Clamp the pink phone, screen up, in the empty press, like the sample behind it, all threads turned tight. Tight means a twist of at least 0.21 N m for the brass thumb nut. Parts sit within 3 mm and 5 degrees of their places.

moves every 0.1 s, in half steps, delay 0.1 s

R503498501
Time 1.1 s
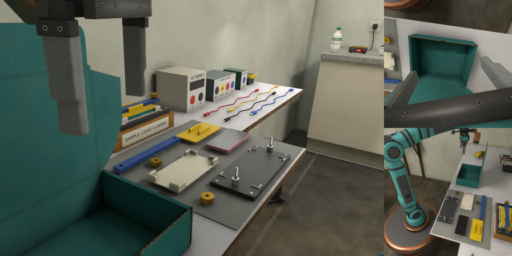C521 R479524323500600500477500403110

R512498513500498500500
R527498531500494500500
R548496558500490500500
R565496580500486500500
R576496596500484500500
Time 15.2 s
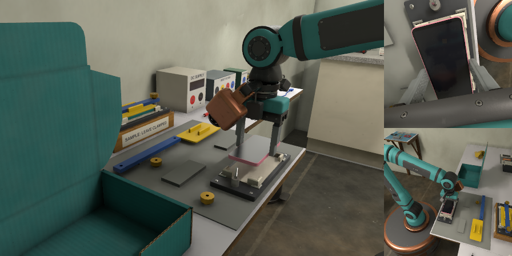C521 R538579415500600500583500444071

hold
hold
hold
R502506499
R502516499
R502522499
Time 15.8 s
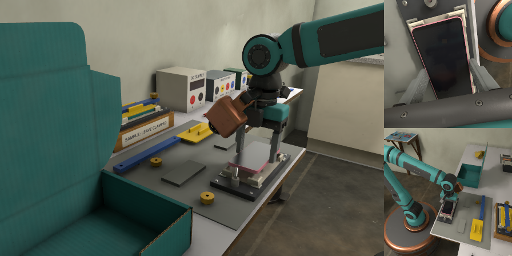C521 R538581415500600500583500444071

R502520499
R500516500
R500512500
hold
R502502499
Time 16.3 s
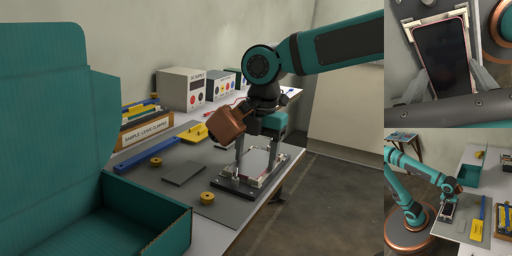C521 R538586415500600500583500444071

hold
hold
R502500499500500500513
hold
hold
hold
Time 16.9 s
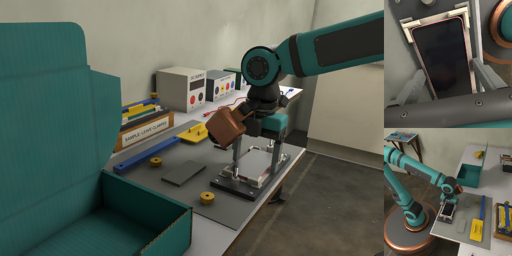C521 R538586415500600500583500444084

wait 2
R502476499
R501454504
R491432519
R478428538500500500476
R462446566500500500500
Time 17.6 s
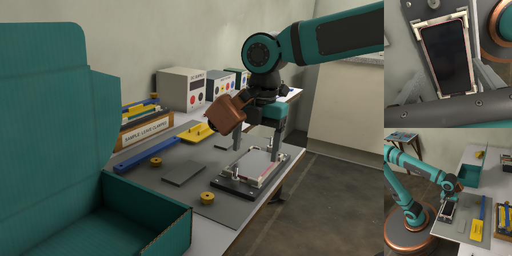C521 R537576418500600500583500444074

R448472588
R442490602
R439498605
R441498606
R440498605
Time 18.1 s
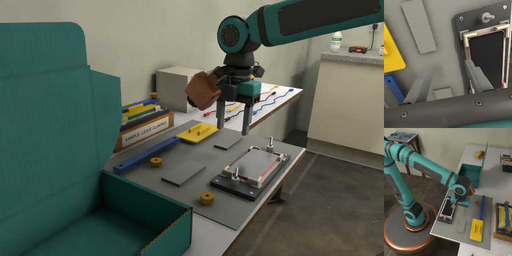C521 R524573439500600499583500444060

R440498605
R438500603
R440500603
R444504595
R459516571
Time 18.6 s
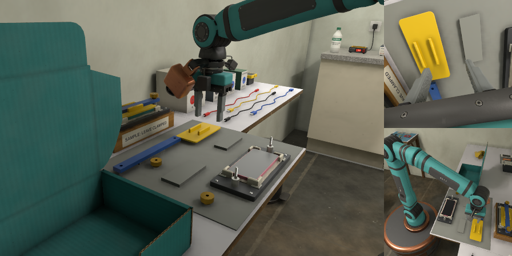C521 R510573463500600499583499444060

R478528543
R492524515
hold
R499500498
hold
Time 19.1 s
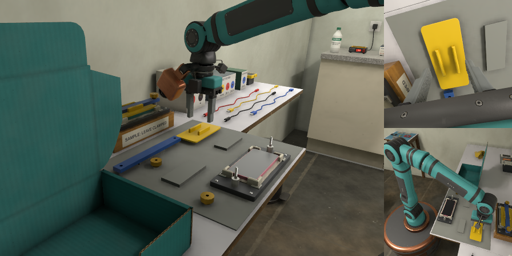C521 R507577469500600500583500444060

hold
R501512496
R501526496
R501536496
R501536497
R501530497
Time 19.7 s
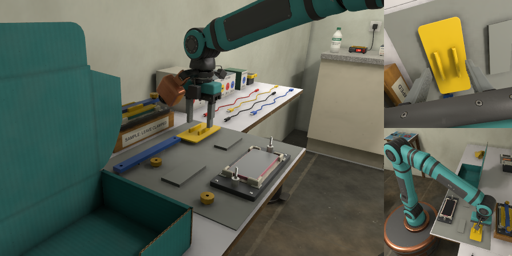C521 R507583469500600500583500444060

R501522497
R501512497
hold
hold
R501496497500500500470
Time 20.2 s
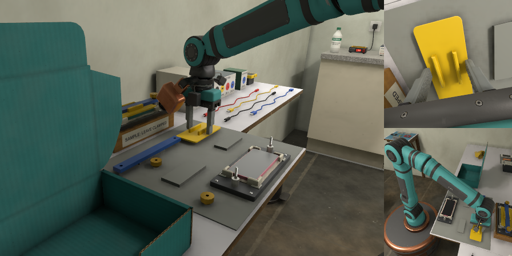C521 R507587469500600500583500444060

hold
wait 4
R502496499500500500504
R502494499
R502474499
R503450495
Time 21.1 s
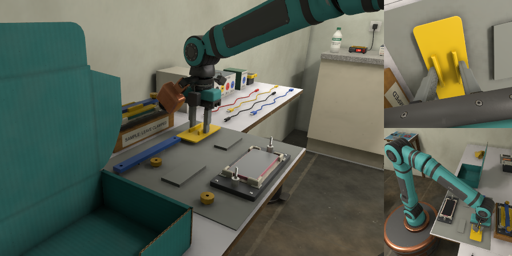C521 R507586469500600500583500444038

R509424482
R520416464
R539434436
R555462409
R565486392
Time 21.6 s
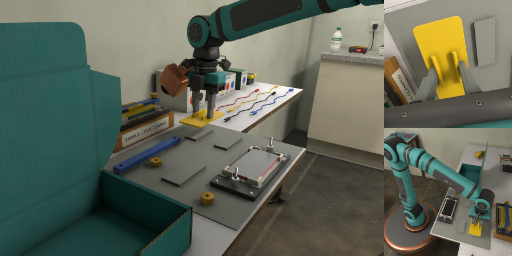C521 R511572461500600500583500444038

R567494387
R567498387
R567498387
R567498387
R568500389
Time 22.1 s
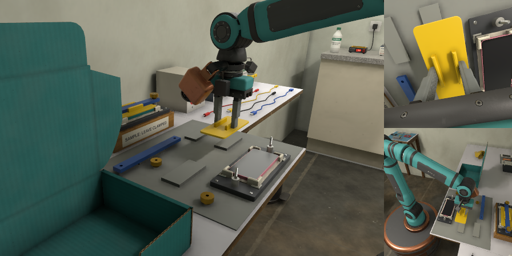C521 R526571436500600500583500444038

R563508394
R557518407
R539534436
R522542464
R508534487
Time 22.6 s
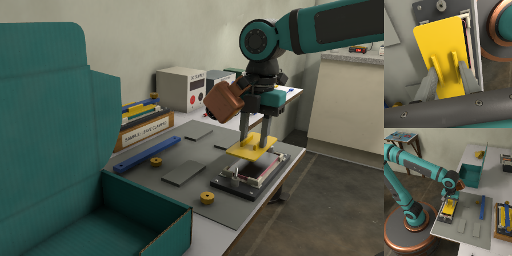C521 R538575415500600500583500444038

hold
hold
hold
R502506499
R502516499
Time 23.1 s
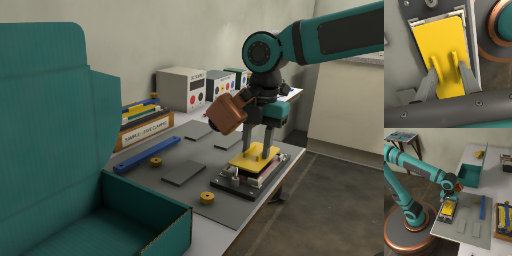C521 R538579415500600500583500444038

R502520499
R502516499
R502508499
hold
hold
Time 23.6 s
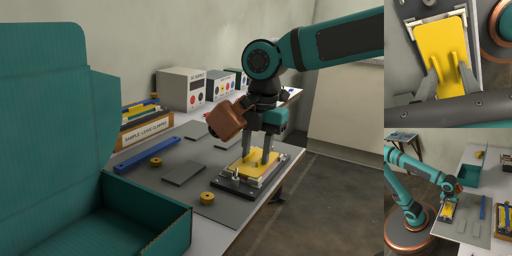C521 R538583415500600500583500444038

R502500499501500502514
hold
hold
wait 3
R500476500
R496456501
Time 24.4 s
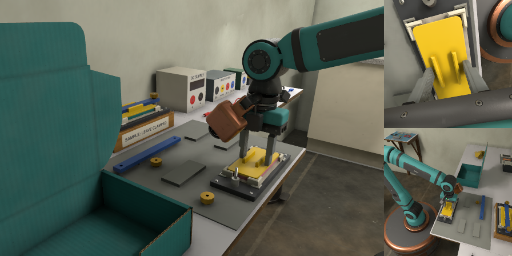C521 R538583414500600500583500444052

R474444512
R447448525500500500495
R418466538
R402484543
R395496547
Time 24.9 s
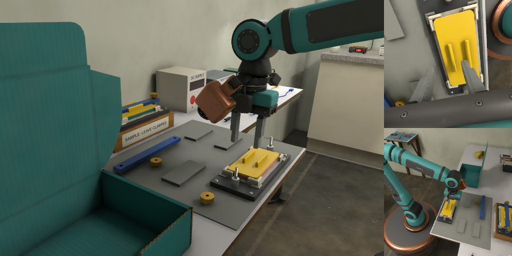C521 R528573419500600500583500444047

R393498548
R393498548
R393498546
R393498546
R395498545
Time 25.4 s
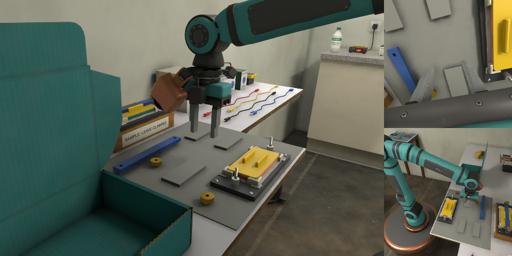C521 R503573431500600500583500444047

R397502545
R406510542
R434524529
R463534516
R487526506
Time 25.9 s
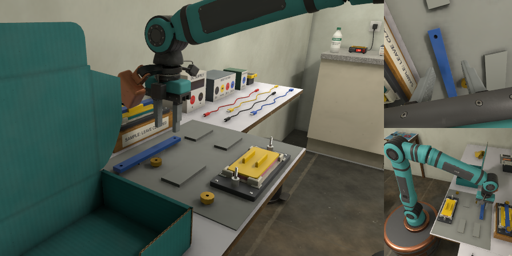C521 R483576440500600500583500444047

hold
hold
hold
R501512497
R501526497
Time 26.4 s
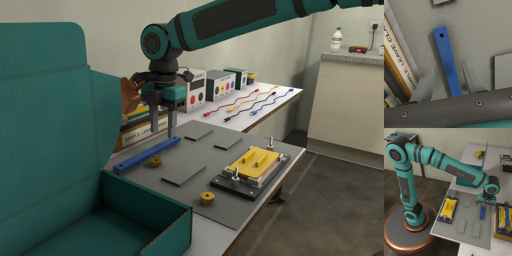C521 R482579441500600500583500444047

R502538499
R502538499
R504530499
R501520497
R503510497
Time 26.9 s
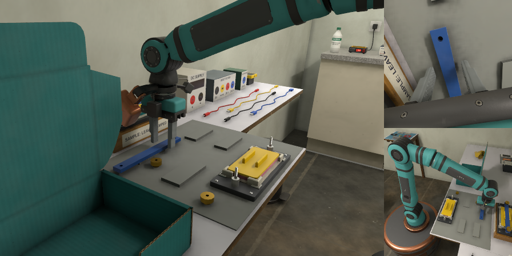C521 R482587441500600500583500444047

R501504497
hold
R502498499500500500466
hold
hold
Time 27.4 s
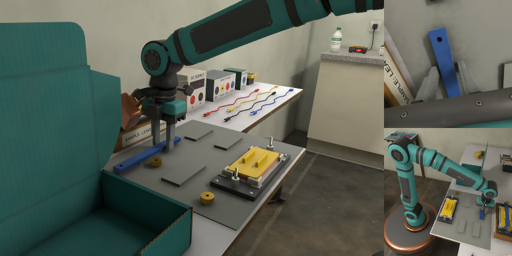C521 R482588441500600500583500444024

hold
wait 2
R502474499
R504448499
R515420495
R532412490
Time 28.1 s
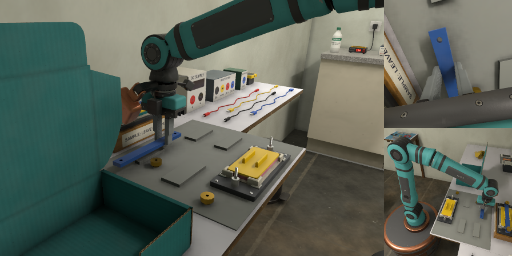C521 R483581440500600500583500444024

R566430484
R597458476
R619482471
R625494469
R626498469
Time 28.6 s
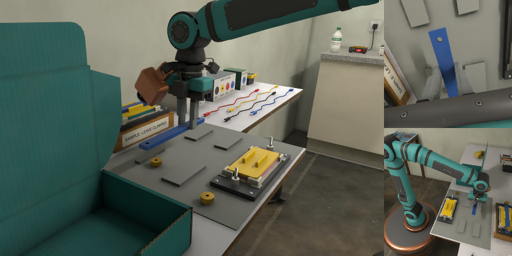C521 R504571435499600500583501444024

R626498469
R626496469
R626496469
R625498469
R619500471
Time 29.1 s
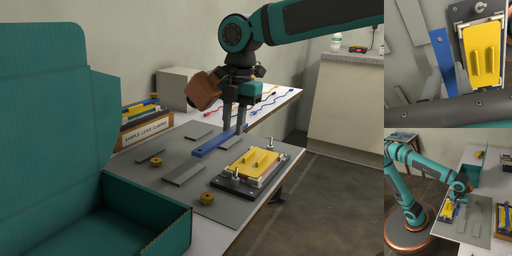C521 R532572428499600500583501444024

R593510477
R562518485
R532516494
R514508498
hold
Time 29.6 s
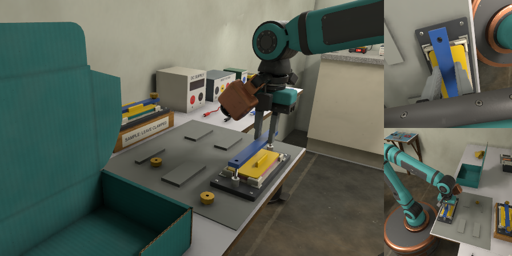C521 R545575425500600500583500444024

hold
hold
R501500502
R501504502
R503508501
R502512499
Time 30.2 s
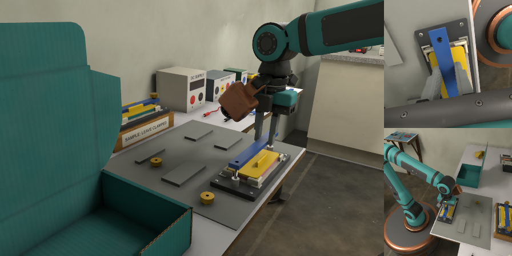C521 R545576425500600500583500444024

R502520499
R502528499
R502528499
R502524499
R502514499
